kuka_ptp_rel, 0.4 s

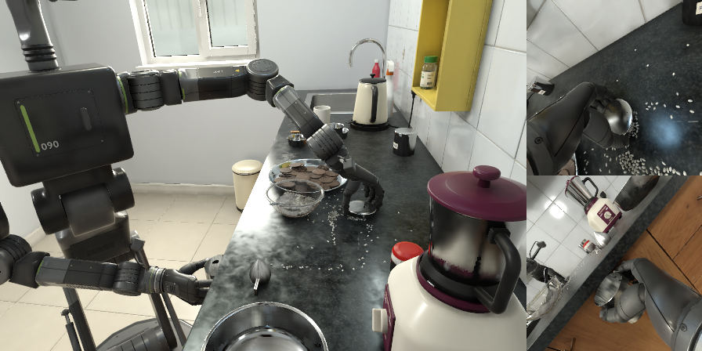R joints 11 1 -58 75 -137 -8 -126, 363 220 854, 3 100 -9, 100 -3 0, 68, tips 15 6 124, 21 88 125, 4 89 125, -12 89 121, -28 89 109. L joints 93 71 -117 79 -125 61 -87, 465 609 927, 1 -1 -100, -38 -92 1, 72, tips 14 -2 124, 22 -89 125, 4 -89 125, -13 -82 121, -28 -84 109. Torso joints 370. Camera 980 -40 1410, -76 50 -42, 57 82 -6

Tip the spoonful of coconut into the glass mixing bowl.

R: PTP_REL {A1 0.00, A2 -0.06, A3 0.01, A4 -0.05, A5 -0.02, A6 0.01, A7 -0.03}
R: GRIP(53.0)
L: PTP_REL {A1 -0.67, A2 -3.78, A3 1.43, A4 6.41, A5 -1.15, A6 9.40, A7 11.84}
L: GRIP(57.0)
